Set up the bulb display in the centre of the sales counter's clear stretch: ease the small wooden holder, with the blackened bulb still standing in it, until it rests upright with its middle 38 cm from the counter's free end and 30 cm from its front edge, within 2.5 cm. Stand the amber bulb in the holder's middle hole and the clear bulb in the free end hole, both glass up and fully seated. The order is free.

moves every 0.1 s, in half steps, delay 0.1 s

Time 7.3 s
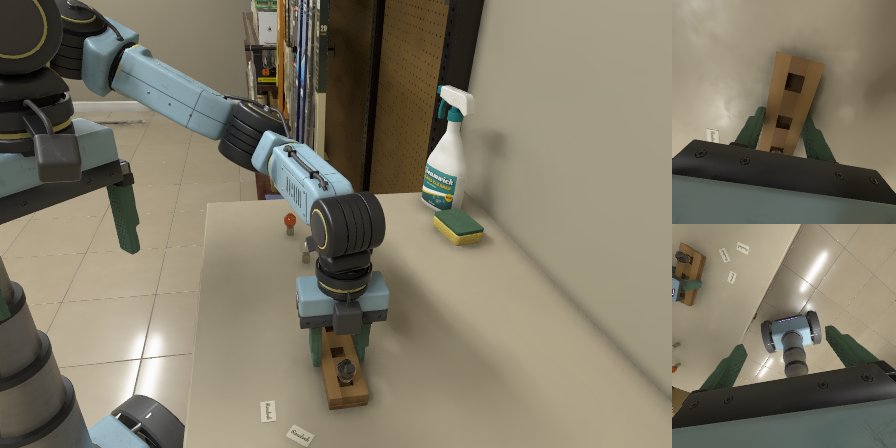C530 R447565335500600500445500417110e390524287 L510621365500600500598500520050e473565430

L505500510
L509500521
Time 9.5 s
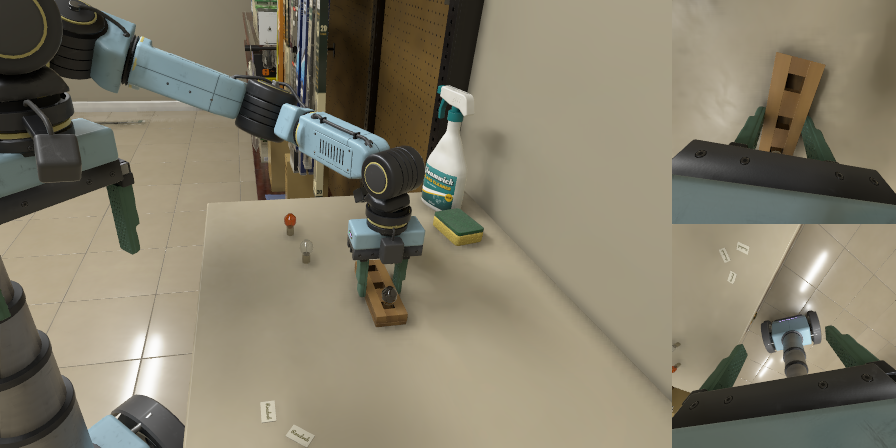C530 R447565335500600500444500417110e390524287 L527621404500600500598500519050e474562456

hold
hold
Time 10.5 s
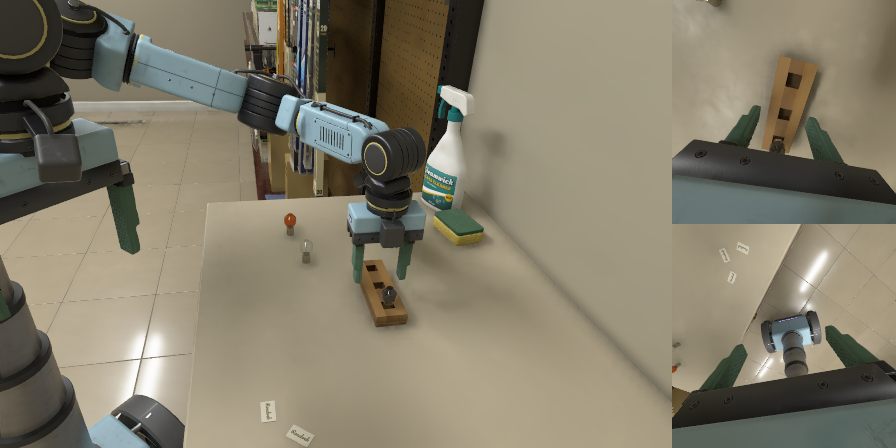C530 R447565335500600500445500417110e390524287 L526610406500600500598500520064e475557462

L443460566
L432484575500500500500
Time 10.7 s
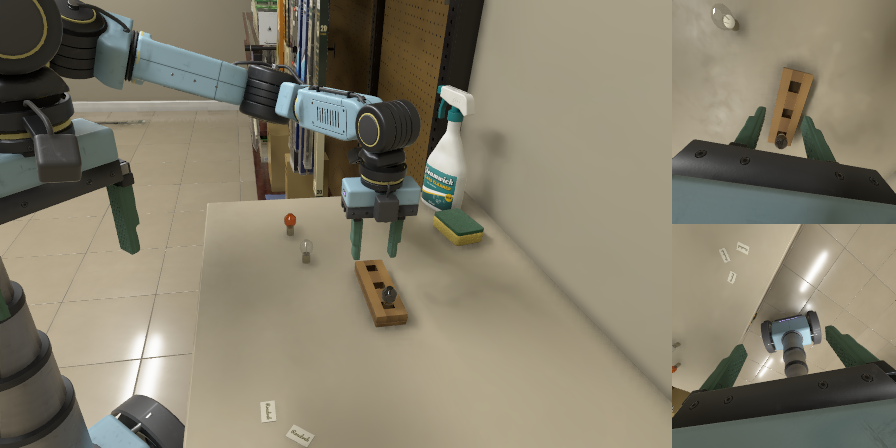C530 R447565335500600500445500417110e390524287 L521603411500600500598500519043e472555471

L430496577
L430500577
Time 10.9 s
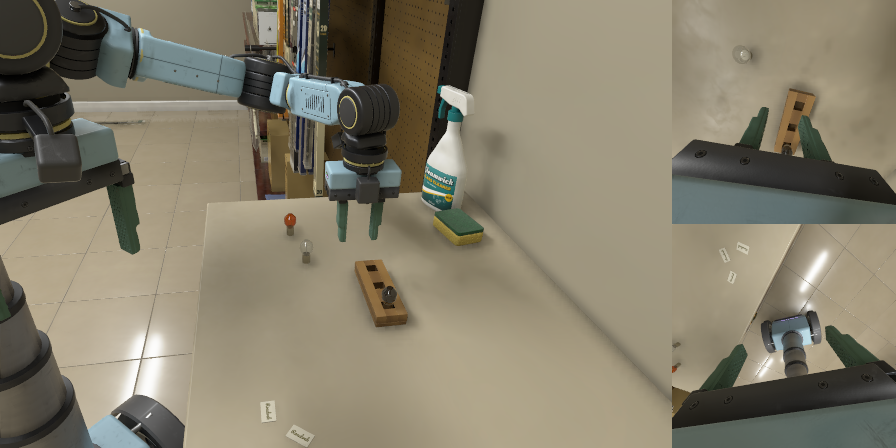C530 R447565335500600500444500417110e390524286 L513602420501600500598499519043e468553482

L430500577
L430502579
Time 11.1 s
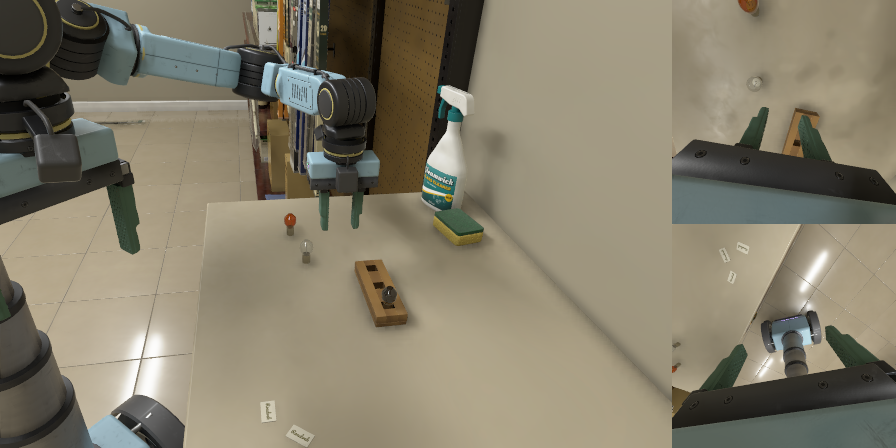C530 R447565335500600500445500417110e390524287 L506602428501600500598499519043e462549492

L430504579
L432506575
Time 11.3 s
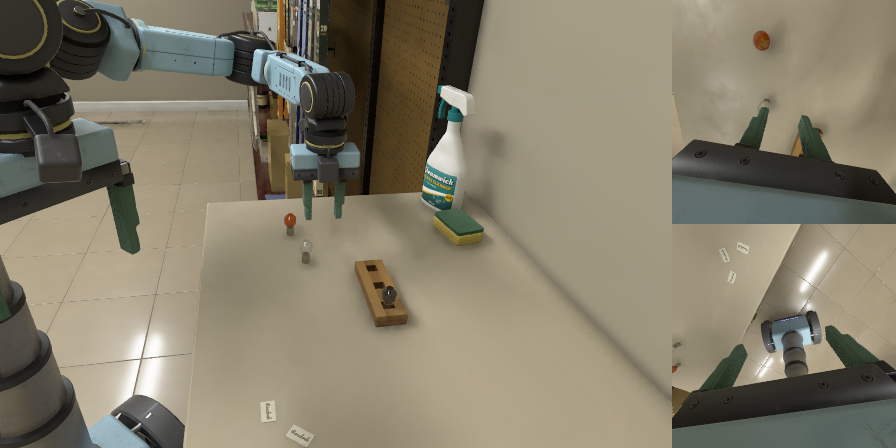C530 R447565335500600500445500417110e390524287 L498602436501600500598499519043e456541501

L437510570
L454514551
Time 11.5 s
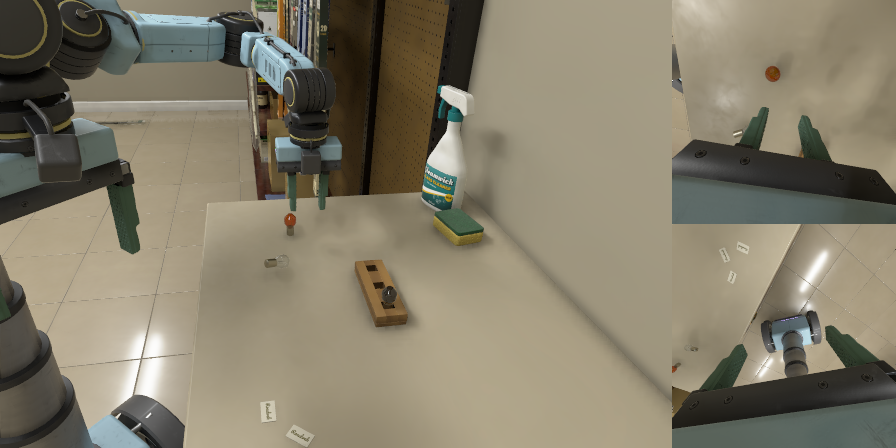C530 R447565335500600500444500417110e390524287 L491603444501600500598499519043e449532507

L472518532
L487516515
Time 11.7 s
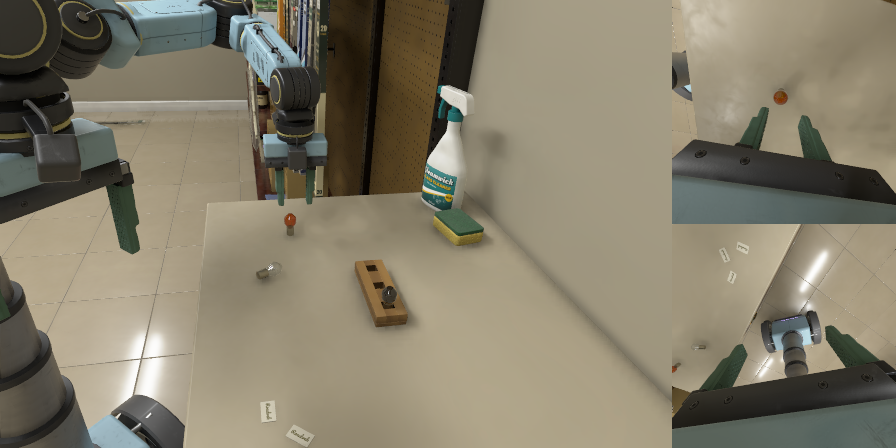C530 R447565335500600500444500417110e390524287 L487604449501600500598500519043e447528509

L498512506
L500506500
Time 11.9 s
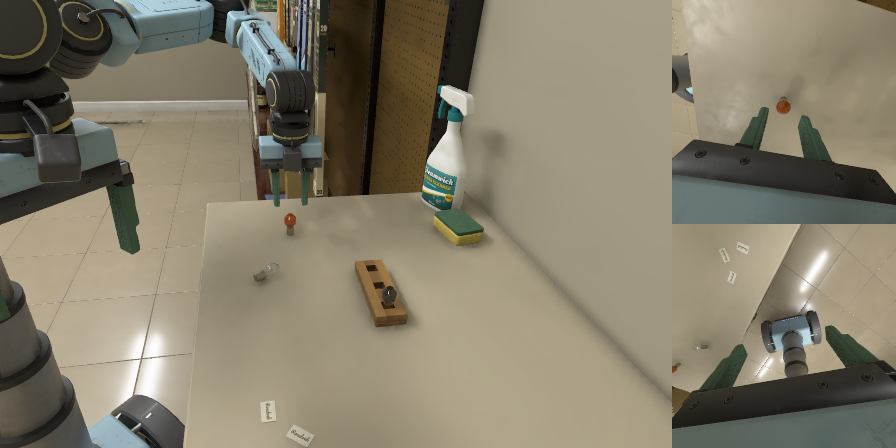C530 R447565335500600500444500417110e390524287 L486606451500600500598500519043e446528509

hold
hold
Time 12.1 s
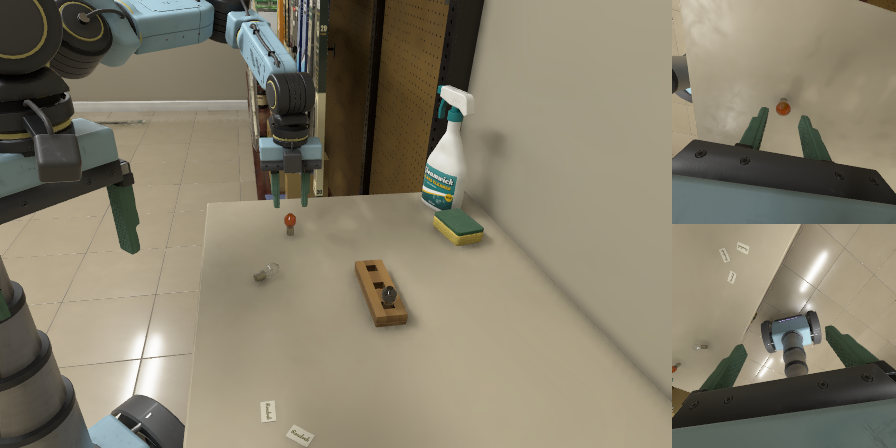C530 R447565335500600500445500417110e390524287 L486607450500600500598500519043e446528509

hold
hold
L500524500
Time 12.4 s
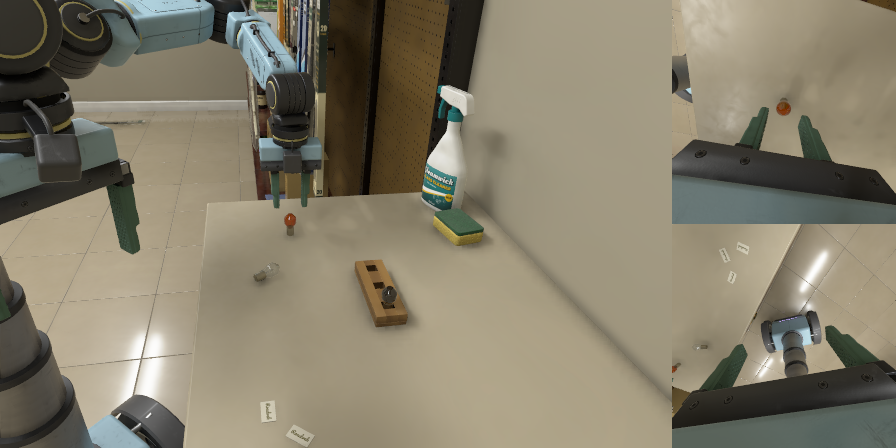C530 R447565335500600500445500417110e390524287 L486607450500600500598500519043e446528509

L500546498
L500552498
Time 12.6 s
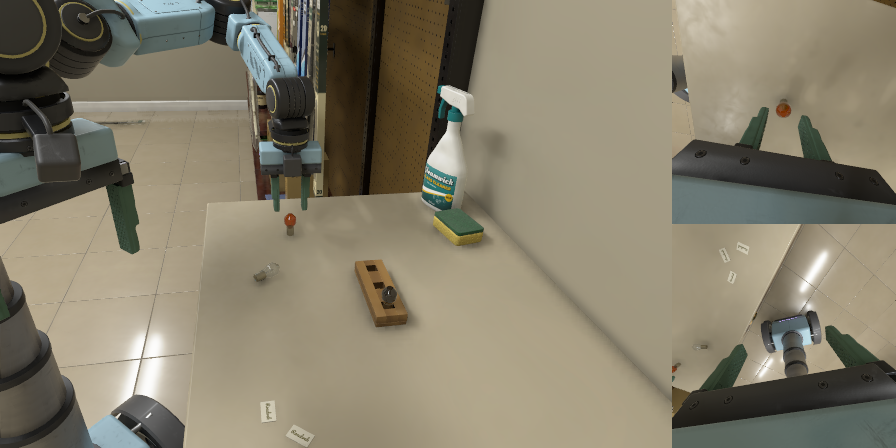C530 R447565335500600500445500417110e390524287 L485612450500600500598500519043e448530509

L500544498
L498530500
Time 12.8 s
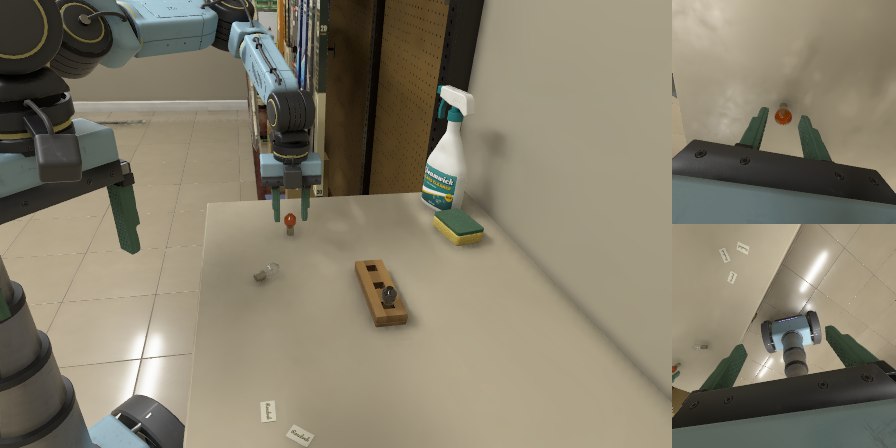C530 R447565335500600500445500417110e390524287 L486617450500600500598500519043e449532508

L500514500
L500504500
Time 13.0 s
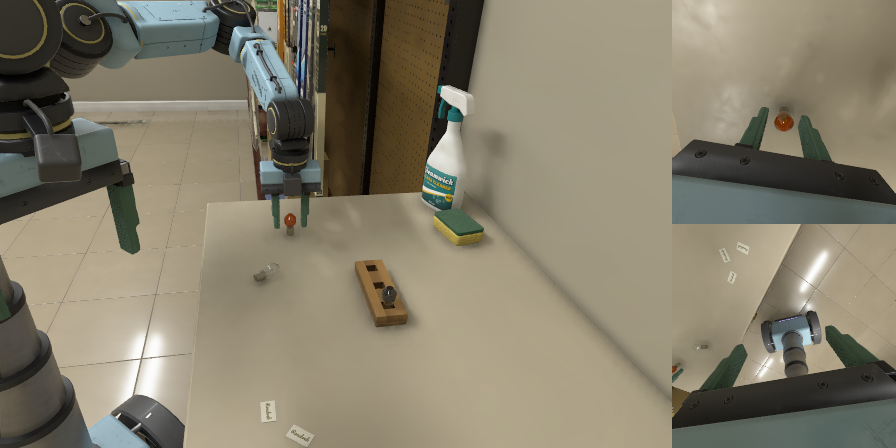C530 R447565335500600500445500417110e390524287 L486618450500600500598500519043e449533508

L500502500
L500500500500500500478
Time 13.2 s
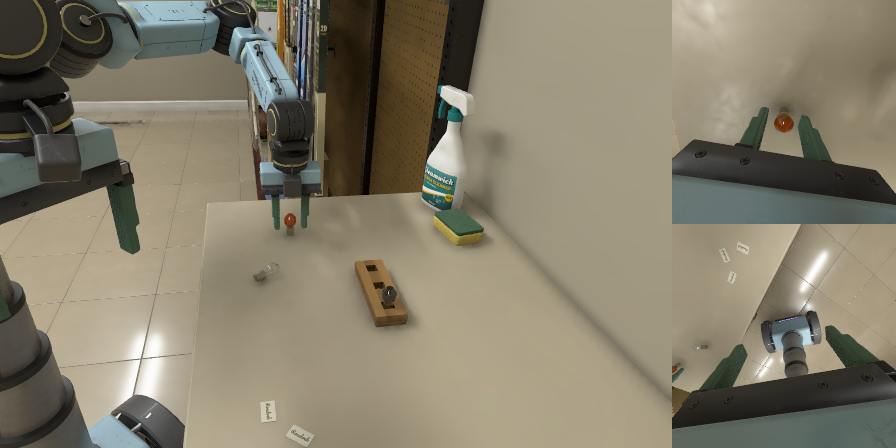C530 R447565335500600500444500417110e390524287 L486619450500600500598500519043e449533508

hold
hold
